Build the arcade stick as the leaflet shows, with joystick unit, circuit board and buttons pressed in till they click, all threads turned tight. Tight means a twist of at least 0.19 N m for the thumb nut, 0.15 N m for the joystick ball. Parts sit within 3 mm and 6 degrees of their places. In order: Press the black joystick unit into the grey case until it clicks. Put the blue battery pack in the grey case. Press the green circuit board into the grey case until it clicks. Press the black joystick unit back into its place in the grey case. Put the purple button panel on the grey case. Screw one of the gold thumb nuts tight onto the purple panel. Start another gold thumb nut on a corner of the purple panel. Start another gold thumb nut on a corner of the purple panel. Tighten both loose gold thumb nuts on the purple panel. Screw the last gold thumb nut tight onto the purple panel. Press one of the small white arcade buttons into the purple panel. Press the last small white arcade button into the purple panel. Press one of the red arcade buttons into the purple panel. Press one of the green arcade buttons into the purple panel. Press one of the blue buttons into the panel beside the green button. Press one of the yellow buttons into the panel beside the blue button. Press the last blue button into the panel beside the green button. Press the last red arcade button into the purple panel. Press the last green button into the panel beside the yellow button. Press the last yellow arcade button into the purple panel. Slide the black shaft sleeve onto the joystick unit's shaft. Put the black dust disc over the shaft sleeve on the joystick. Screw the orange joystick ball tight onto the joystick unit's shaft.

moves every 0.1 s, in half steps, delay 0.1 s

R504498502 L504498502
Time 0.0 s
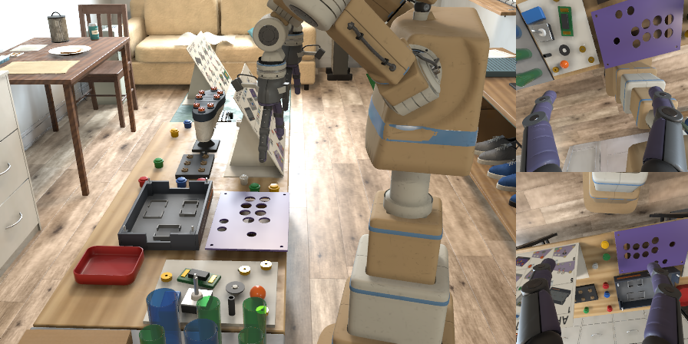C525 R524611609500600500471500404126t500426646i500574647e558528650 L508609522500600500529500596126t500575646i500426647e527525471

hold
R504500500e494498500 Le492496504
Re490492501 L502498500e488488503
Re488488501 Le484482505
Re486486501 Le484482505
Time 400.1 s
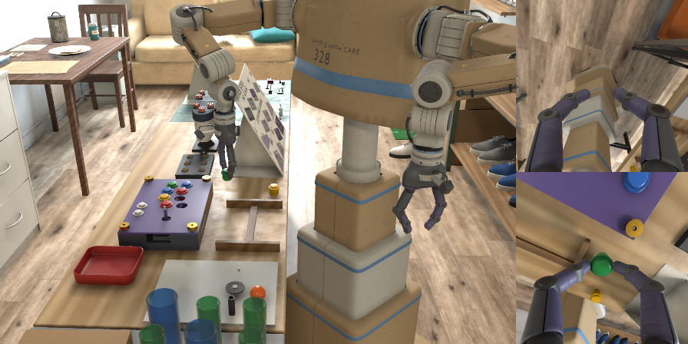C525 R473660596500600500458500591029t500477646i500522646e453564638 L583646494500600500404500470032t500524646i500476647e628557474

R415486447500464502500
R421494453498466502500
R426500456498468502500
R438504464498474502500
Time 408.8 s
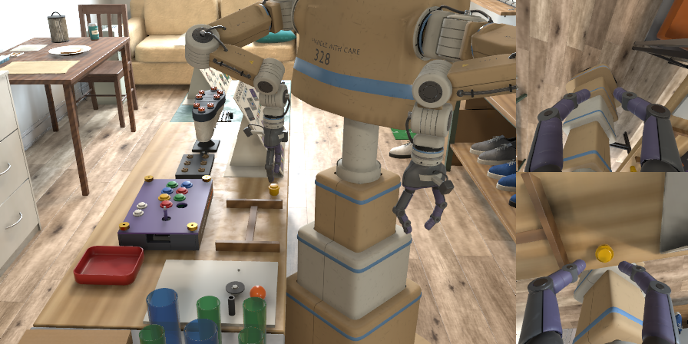C525 R511668608500600500528500596046t500469646i500531647e464576615 L583646493500600500404500470032t500524646i500476647e627557474

R502536506
R502544508
R502542508
R500530508
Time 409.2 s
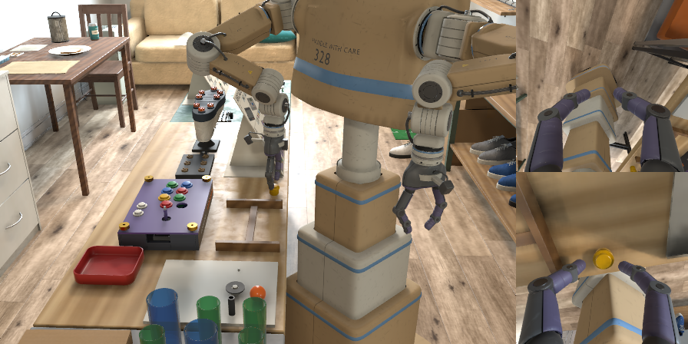C525 R511675608500600500529500596046t500469646i500531647e465581617 L583646494500600500404500470032t500524646i500476647e627557474

R500518504
R502506504
R502502502
hold
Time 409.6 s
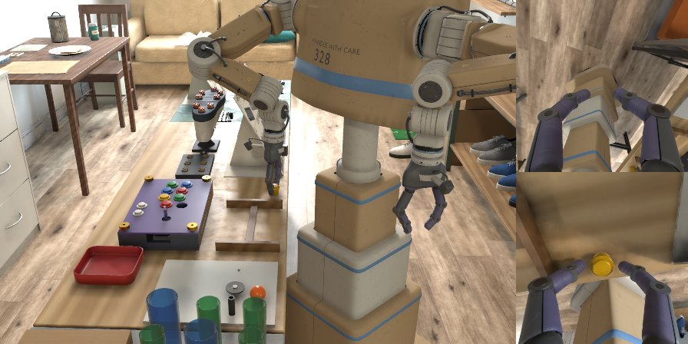C525 R511679609500600500529500596046t500469646i500531647e465585619 L583646493500600500404500470032t500524646i500476647e627557474

hold
Rt500505500i500495500
hold
Rt500505500i500494500
Rt500505500i500494500
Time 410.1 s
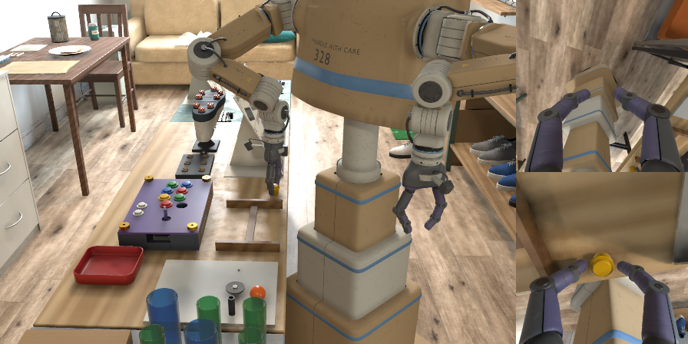C525 R511679609500600500529500596039t500472646i500528647e465585620 L583646493500600500404500470032t500524646i500476647e627557474

Rt500505500i500495500
Rt500505500i500494500
Rt500502499i500496498
Rt500505498i500491497
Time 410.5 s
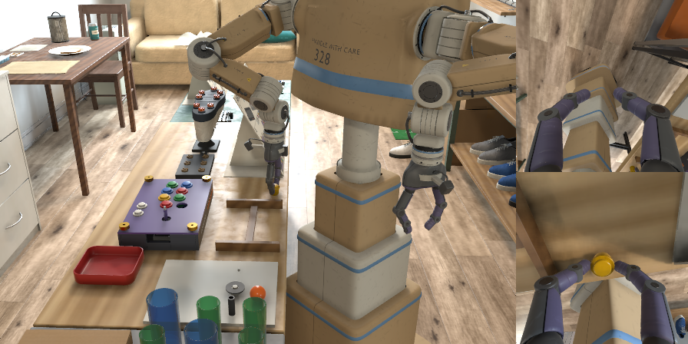C525 R511679609500600500529500596031t500477646i500524647e465585620 L583646493500600500404500470032t500524646i500476647e627557474

Rt500508497i500486495
Rt500509497
hold
R500494502
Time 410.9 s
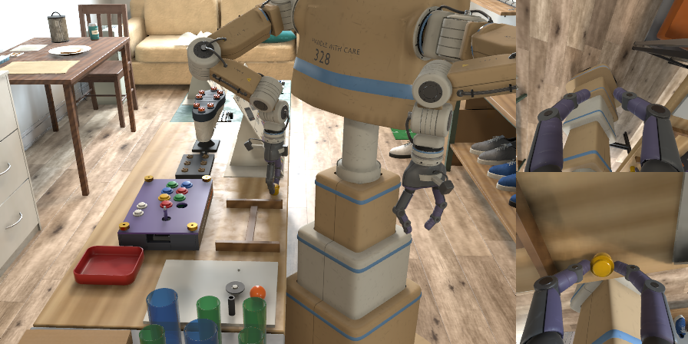C525 R511679609500600500529500596029t500477646i500522646e465585620 L583646494500600500404500470032t500524646i500476647e627557474

R500492502
R500486502
R498482502
R482476491500504500500
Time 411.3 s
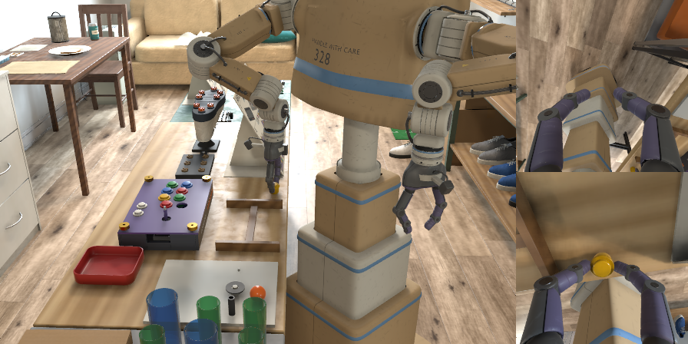C525 R511677609500600500529500596029t500477646i500522646e464584619 L583646494500600500404500470032t500524646i500476647e627557474

R463472480500508500500
R446468469500512500500
R434464462500514500500
R426464456500516500500
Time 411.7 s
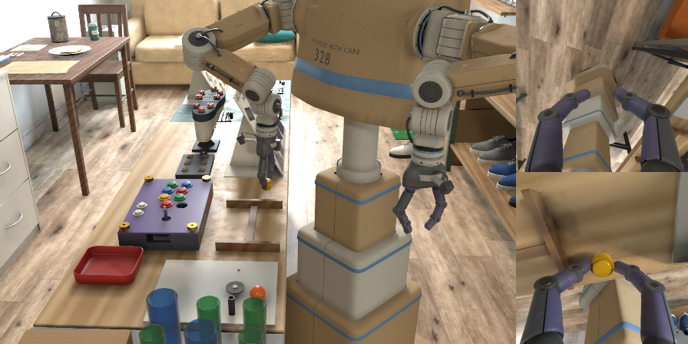C525 R504672604500600500534500594029t500477646i500522646e461578622 L583646493500600500404500470032t500524646i500476647e627557474

R421464451500516500500
R419466449500516500500e485458519
R417470449500518500500e491462510
R415474449500518500500e496466502
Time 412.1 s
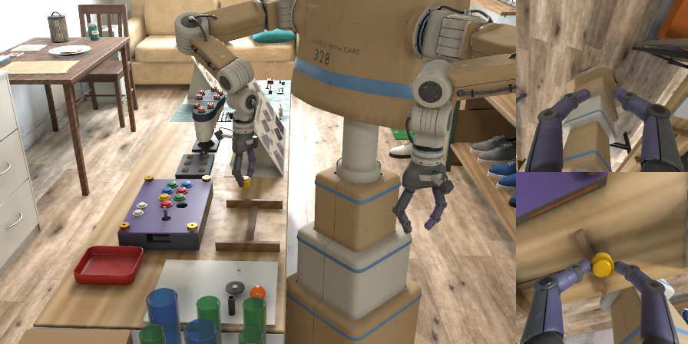C525 R488665594500600500545500589029t500477646i500522646e457568627 L583646493500600500404500470032t500524646i500476647e628557474

R415478449498518500500
R415480449498518502500
R417484451500516502500
R421488451500516502500
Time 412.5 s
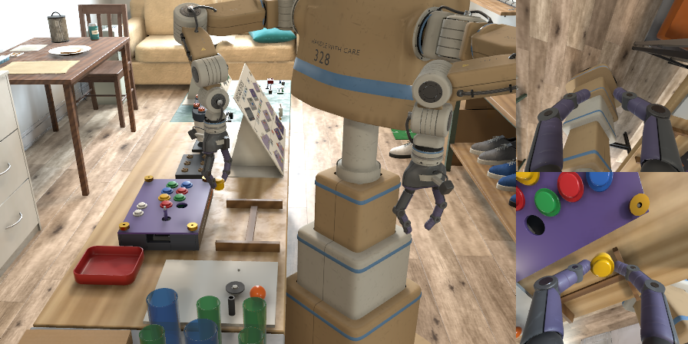C525 R470661583500600500556500583029t500477646i500522646e456563627 L583646493500600500405500470032t500524646i500476647e628557474

R426492456498514502500
R436498462498512502500
R446500469498512502500
R459500478500510502500
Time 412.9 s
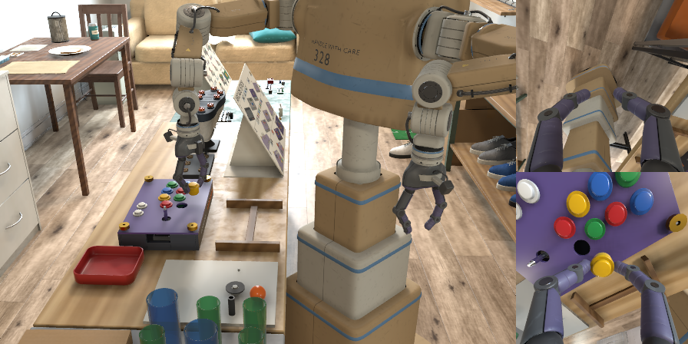C525 R454660573501600500564499577029t500477646i500522646e459563620 L583646493500600500405500470032t500524646i500476647e628557474

R471500484500506502500
R484500491
hold
hold
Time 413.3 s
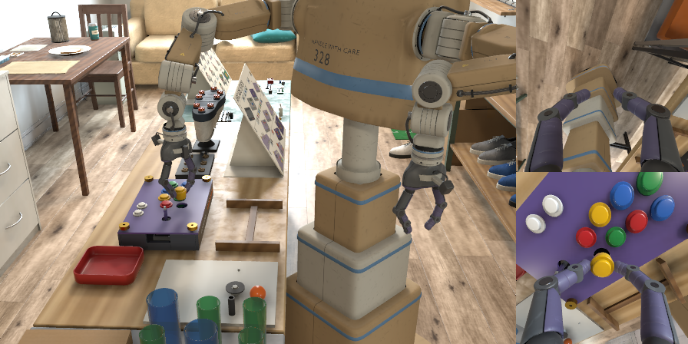C525 R448660569500600501568499573029t500477646i500522646e463565614 L583646493500600500404500470032t500524646i500476647e628557474

hold
hold
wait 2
R502498506
hold
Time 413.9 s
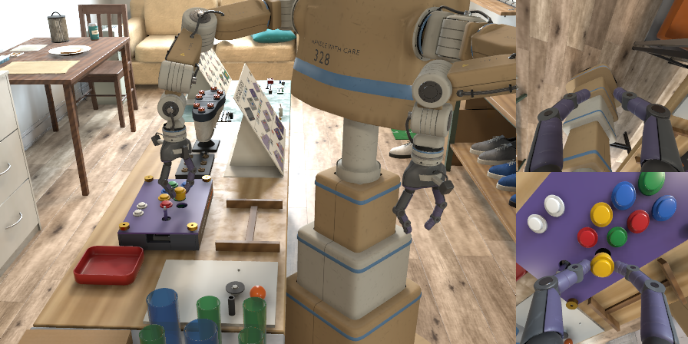C525 R448660568500600500568500573029t500477646i500522646e463565614 L583646493500600500404500470032t500524646i500476647e628557474

hold
hold
R504510502
R506524502498500504500
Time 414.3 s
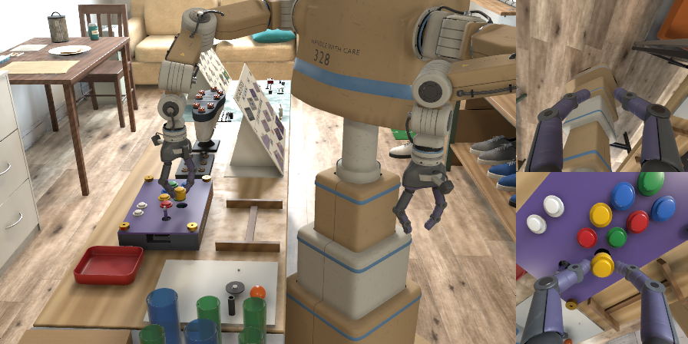C525 R448661569500600500568500573029t500477646i500522646e463565614 L583646493500600500404500470032t500524646i500476647e628557474

R506524502
R504516504500500502500
R500510504
R502510504
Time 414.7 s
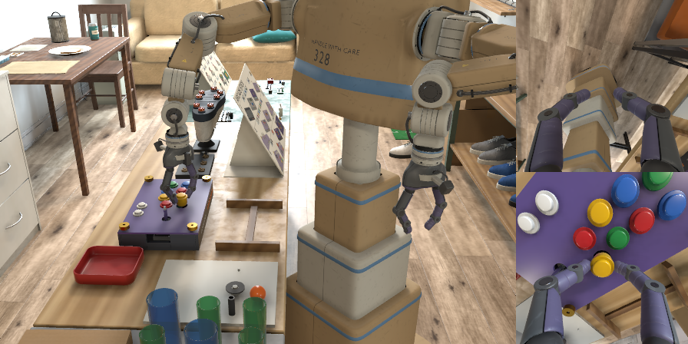C525 R448665569498600500568501573029t500477646i500522646e463568614 L583646494500600500404500470032t500524646i500476647e628557474

R502512504
R500510504
hold
R502500506t500509497i500490497
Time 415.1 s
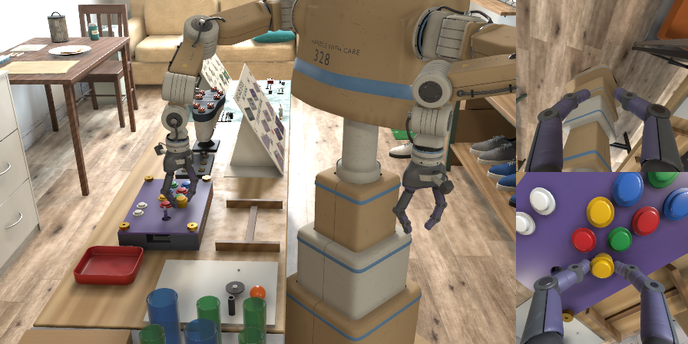C525 R448668568498600500568501573027t500477646i500521646e464570613 L583646493500600500405500470032t500524646i500476647e628557474

hold
hold
Rt500505499i500495499
Rt500500501i500499500
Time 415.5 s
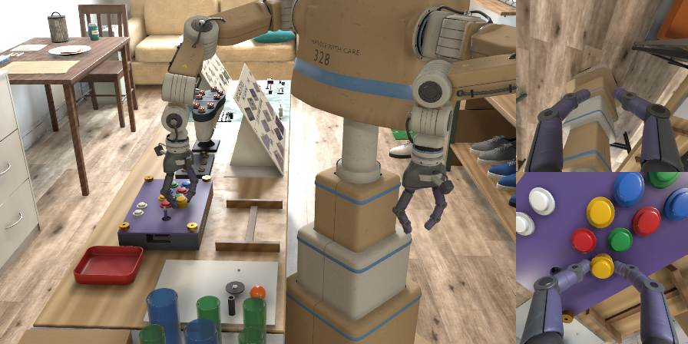C525 R448668568498600500568502573027t500477646i500521646e464570614 L583646493500600500404500470032t500524646i500476647e628557474

Rt500498500i500502500
Rt500497500i500503500
Rt500498499i500503500
hold
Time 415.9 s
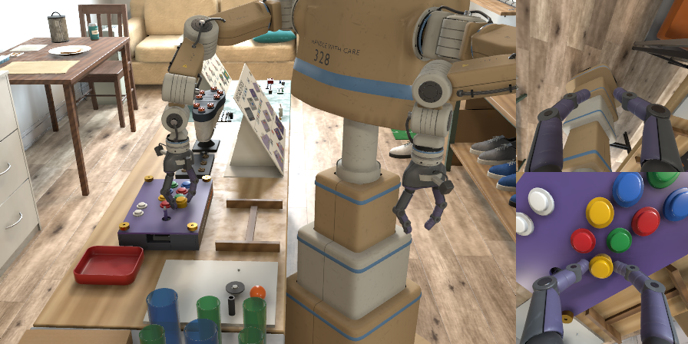C525 R448668569498600500568501573032t500474646i500522646e464570614 L583646494500600500404500470032t500524646i500476647e628557474

Ri500502500
Ri500502500
R502488502i500502500
R502472502
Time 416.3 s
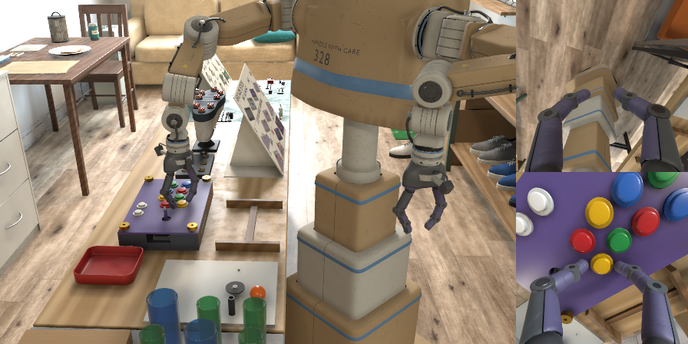C525 R448668569498600500568501573036t500473646i500525646e464570614 L583646493500600500404500470032t500524646i500476647e628557474

R492466496494500504500
R479478483483500511500i500501501
R477494479481500513500
R489508489490500507500
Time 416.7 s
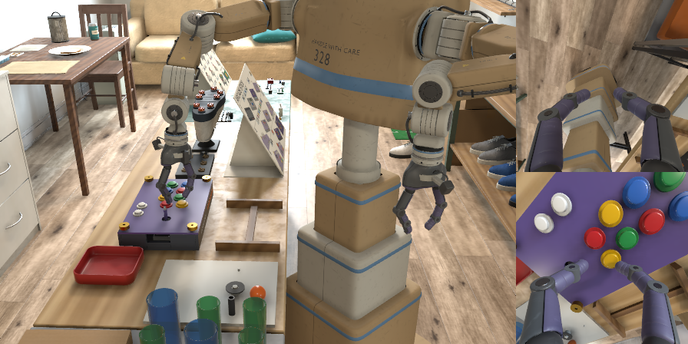C525 R445663566493599493568510573037t500473646i500527646e462567617 L583646493500600500404500470032t500524646i500476647e628557474

R498518500496500504500
R502524502
R500524504
Ri500502502
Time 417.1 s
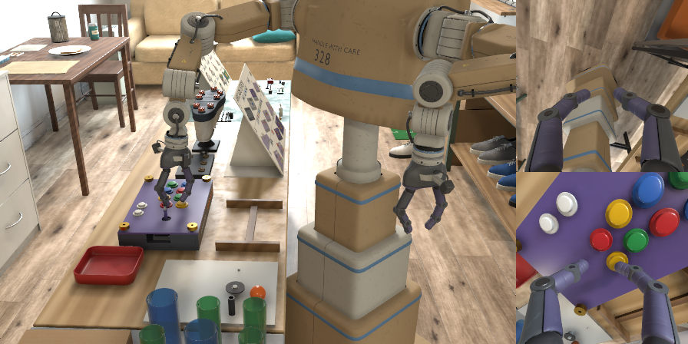C525 R445666565491599490567513573036t500473646i500525644e461568617 L583645494500600500404500470032t500524646i500476647e628557474

R498506500i500503503
R498484500i500504504
R500466504504500496500i500504504
R505456510515500485500i500501501
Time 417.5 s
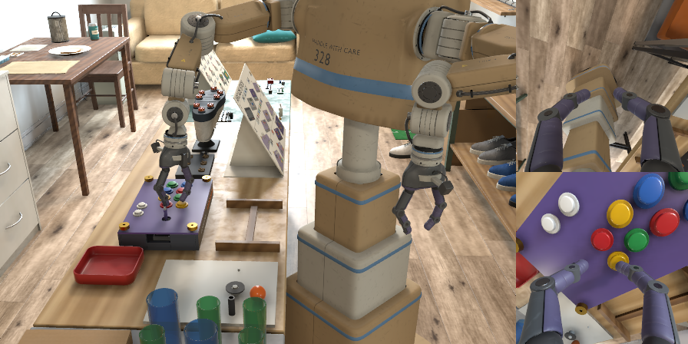C525 R444664565491599491567513573039t500473646i500528647e461568617 L583646493500600500404500470032t500524646i500476647e627557474

R509458511517500483500
R510474507i500498499
Ri500499499
hold
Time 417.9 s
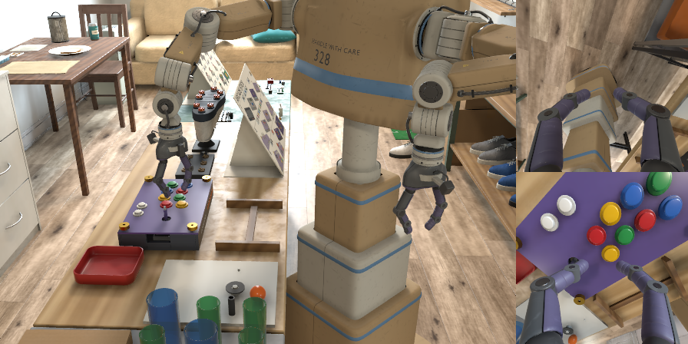C525 R446658566500600499568501573038t500473646i500527647e464564612 L583646493500600500405500470032t500524646i500476647e628557475

hold
hold
R502478504
R504458506
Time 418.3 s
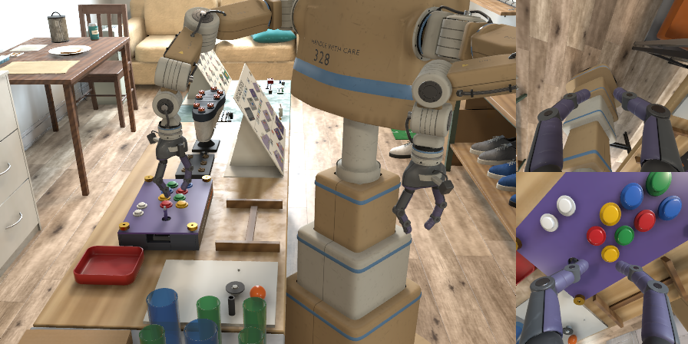C525 R446657566500600500568501573038t500473646i500527647e464563612 L583646493500600500404500470032t500524646i500476647e628557475

R505442516
R510434531502500498500
R517428551e475444549
R524426567e472434569
